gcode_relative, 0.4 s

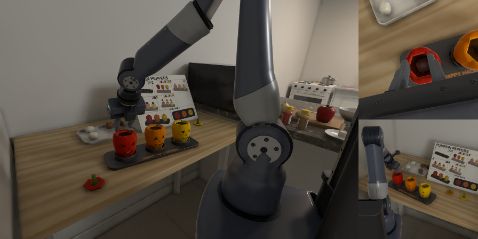R 500 -54 995, 42 -31 -85, -58 -81 1, 36. Base. Camera 116 431 1237, 32 -89 -33, -93 -35 5

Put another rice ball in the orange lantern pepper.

G91 G1 X76.8 Y-15.9 Z4.6 A0.2 B-0.2 C0.8 S48.7
